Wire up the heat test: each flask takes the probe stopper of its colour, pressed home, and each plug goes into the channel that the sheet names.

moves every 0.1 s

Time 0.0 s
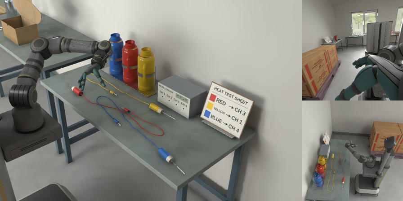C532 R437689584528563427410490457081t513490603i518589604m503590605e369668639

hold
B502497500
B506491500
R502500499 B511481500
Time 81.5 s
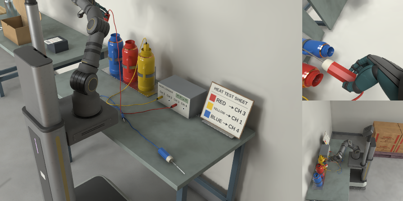C532 R437660739574567506495496600026t513519605i518557605m503557605e439642640

Re506472498
Re506473499
Re505473500
Re505475500
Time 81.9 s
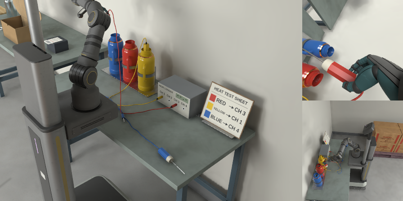C532 R437660739574567506495496600026t513519605i518557605m503557605e441633640

R501499499e504478501
Re503481501
Re502485501
hold
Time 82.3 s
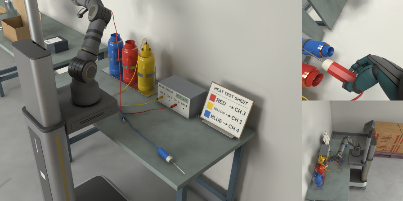C532 R437660739574567506495496600026t513519605i518557605m503557605e442627640

Re501493501
hold
hold
hold
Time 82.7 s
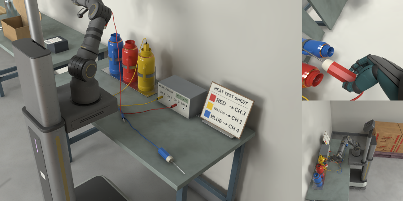C532 R437660739574567506495496600026t513519605i518557605m503557605e443625640

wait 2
R509494501500500497500
R518489503499501493500
R532485506499501488500
R542485509499501484500
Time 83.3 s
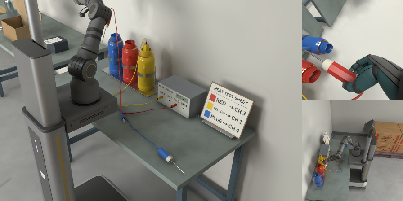C532 R441657739578563505496497600026t513519605i518557605m503557605e443625640

R551488511499501481500
R555492512499501481500
R552498511499501484500
R547502510499501488500
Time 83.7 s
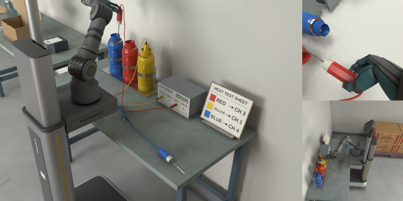C532 R457654743588547503497499600026t513519605i518557605m503557605e444627641

R538505509
R530505507
R519504504
R511501502
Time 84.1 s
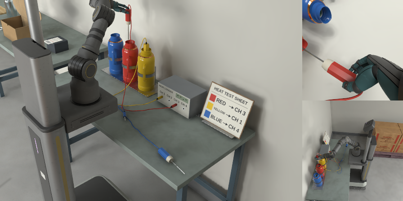C532 R468656746591541503497500600026t513519605i518557605m503557605e446629642

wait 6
R500500499
hold
hold
hold
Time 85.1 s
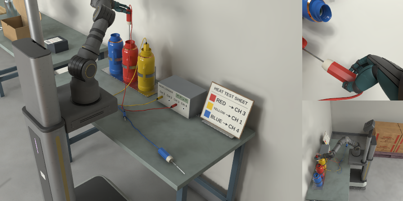C532 R469656746591541503497500600026t513519605i518557605m503557605e447629642

hold
R501510500499500499500
R500523500499500498500
R500538501
R501548500e507513509
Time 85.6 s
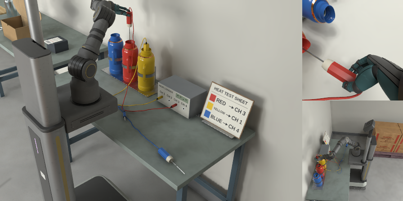C532 R469661746592540502497501600026t513519605i518557605m503557605e447630643

R501554500
R502555499
R501548499
R500539499
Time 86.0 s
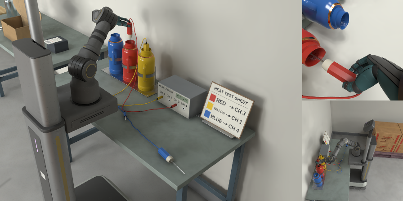C532 R469678747592539502497501600026t513519605i518557605m503557605e449635647

R501530498
R501522498
R501514498
hold
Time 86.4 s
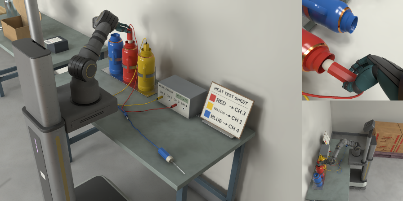C532 R469686746592539502497500600026t512519604i518557605m503557605e449637649

hold
hold
hold
R502511500t505531488i499481493m501490496
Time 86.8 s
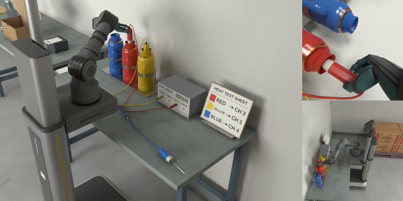C532 R469686746592539503497500600025t512519604i517557605m503557605e449637649

R502519500t506538483i499476491m501487495
R502527499t506538482
R502531499t507539482i502475491m501486495
R502531499i504476491m502486494
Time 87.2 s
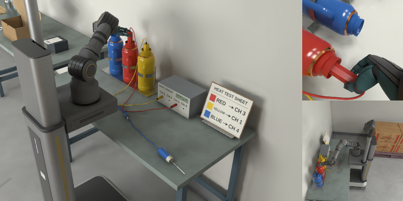C532 R469693746592539503497500600024t510520604i513557605m503557605e450639650

R502529499e505515508
R501526499
R502522500
R502517500
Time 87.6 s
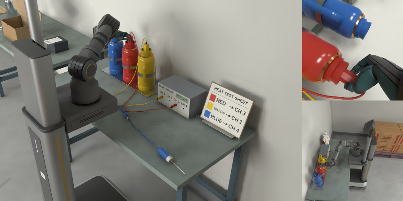C532 R469699746592539503497500600024t508520604i512557605m503557605e451643652

R502512499t508538482i504474490m501486495
R502505499
R503501498498500501500
R502500498
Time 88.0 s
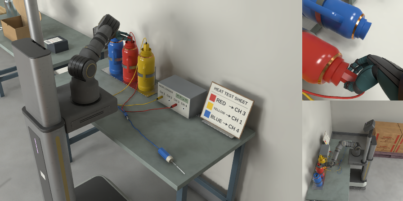C532 R469699747592539503497499600024t510521604i522557606m504558605e451643652

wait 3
Rt504530488i495480492m499489496
Rt501511498i498493499m500496499
Rt500499500i501500500m500501500
Rt500499500i502501500
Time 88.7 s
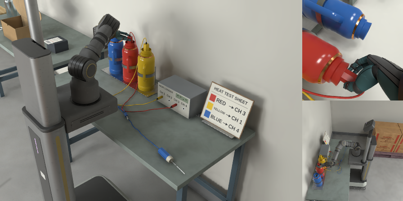C532 R469699746592539503497500600027t510519604i521559606m504559605e451643652

Rt501498500i502501500m500501500
Rt501498500i501501500m500502500
Rt501494500i500504500m500505500
Rt501491500i499510499m500511500
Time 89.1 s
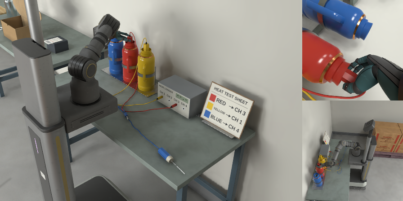C532 R469699746592539502497501600033t511516604i523561606m504562605e451643652

Rt501493500i496510499m499508500
Ri496510499m499503500
Rt501499500i494506499
Rt501500500i498499500
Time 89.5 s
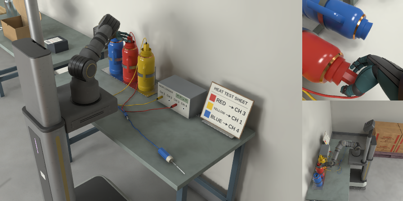C532 R469699746592539502497501600048t512510604i519571605m504569605e451643652

R499499499i499497501
R492494499i501497501
R482489499
R472483499
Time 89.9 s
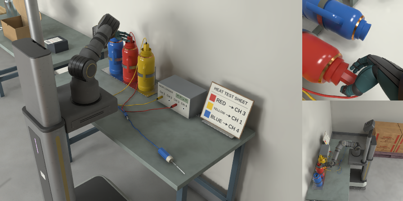C532 R468698746592539502497501600046t513510604i518569606m503568605e450642652

R464479499i500499500
R459476498
R456475498
R460477498
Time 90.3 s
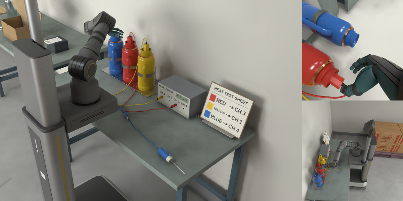C532 R455691746592539502497501600046t513510604i518568606m503568605e445640653

R468481498
R480488498
hold
hold
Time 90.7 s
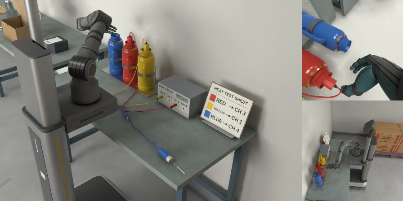C532 R446687745592539502497501600046t513510604i518568606m503568605e441639653

hold
hold
hold
B498496500
B493489500
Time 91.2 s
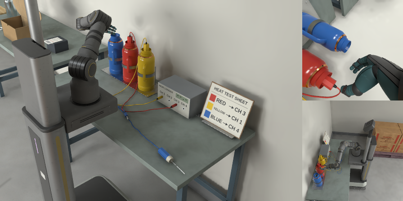C532 R446687745592539502497501600046t513510604i518568606m503568605e441639653

R501498498 B488481500
B484474500
B480467500
B476461500
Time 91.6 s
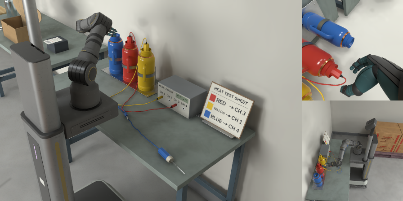C532 R448687733592539502497501600046t513510604i518568606m503568605e443638641

B473455500
B470450500
B467446500
B465443500
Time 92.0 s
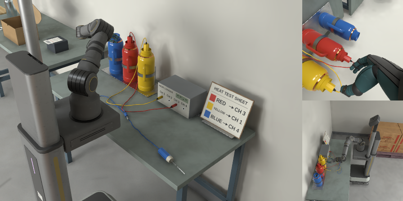C532 R452686709592539502497501600046t513510604i518568606m503568605e447638617

B464440500
B463439500
B462439500
B463440500
